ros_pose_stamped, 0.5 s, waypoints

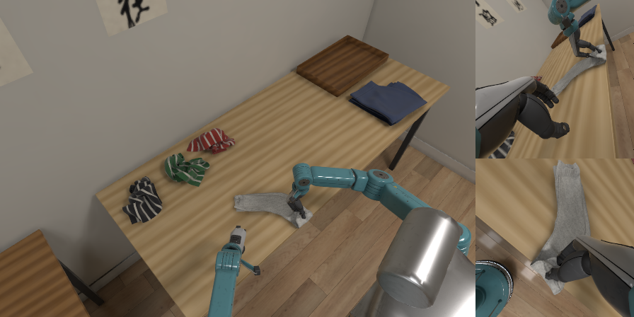R 531 -121 37, -65 0 -76, 76 0 -65, 0, tips 14 39 126, 18 54 126, 3 50 126. L 574 175 122, 11 -13 -99, -65 74 -17, 46, tips 15 -17 124, 21 -77 125, 4 -77 125. Base. Camera 200 494 1223, 48 -41 -78, -67 -75 -2
right_pose: {position: {x: 0.5309, y: -0.1206, z: 0.0373}, orientation: {x: -0.665, y: -0.662, z: 0.244, w: 0.245}}
right_gripper: {position: 0.0000}
right_thumb: {thumb_x: 0.0144, thumb_y: 0.0394, thumb_z: 0.1258}
right_index: {index_x: 0.0178, index_y: 0.0539, index_z: 0.1263}
right_middle: {middle_x: 0.0033, middle_y: 0.0498, middle_z: 0.1260}
left_pose: {position: {x: 0.5738, y: 0.1750, z: 0.1216}, orientation: {x: -0.349, y: 0.933, z: -0.081, w: 0.028}}
left_gripper: {position: 0.0458}
left_thumb: {thumb_x: 0.0146, thumb_y: -0.0165, thumb_z: 0.1241}
left_index: {index_x: 0.0210, index_y: -0.0773, index_z: 0.1251}
left_middle: {middle_x: 0.0039, middle_y: -0.0774, middle_z: 0.1250}
base: {forward: 0.0000, left: 0.0000, turn_left: 0.000}

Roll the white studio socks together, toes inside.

right_pose: {position: {x: 0.5353, y: -0.1201, z: 0.0348}, orientation: {x: -0.683, y: -0.679, z: 0.190, w: 0.191}}
right_thumb: {thumb_x: 0.0154, thumb_y: 0.0410, thumb_z: 0.1238}
right_index: {index_x: 0.0214, index_y: 0.0518, index_z: 0.1245}
right_middle: {middle_x: 0.0046, middle_y: 0.0527, middle_z: 0.1250}
left_pose: {position: {x: 0.5738, y: 0.1750, z: 0.1217}, orientation: {x: -0.349, y: 0.933, z: -0.082, w: 0.028}}
left_gripper: {position: 0.0457}
left_thumb: {thumb_x: 0.0147, thumb_y: -0.0163, thumb_z: 0.1241}
left_index: {index_x: 0.0209, index_y: -0.0777, index_z: 0.1250}
left_middle: {middle_x: 0.0039, middle_y: -0.0776, middle_z: 0.1250}
base: {forward: 0.0001, left: 0.0000, turn_left: 0.000}
